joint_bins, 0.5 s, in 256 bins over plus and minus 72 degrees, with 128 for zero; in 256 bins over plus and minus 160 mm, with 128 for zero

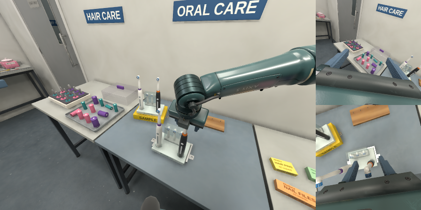R joints 120 31 -111 122 -95 85 121, 425 -133 213, 39 -22 -90, -53 -85 -2, 60. L joints 6 49 48 133 -125 79 15, 413 464 392, 97 11 -19, 12 -99 4, 110. Torso joints 374. Base. Head -3 34. Camera 118 -5 520, 82 -4 -57, -5 -100 0

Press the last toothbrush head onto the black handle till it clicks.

134 129 132 126 136 132 123 140 128 128 128 128 128 128 128 255 128 128 128 128 128 128
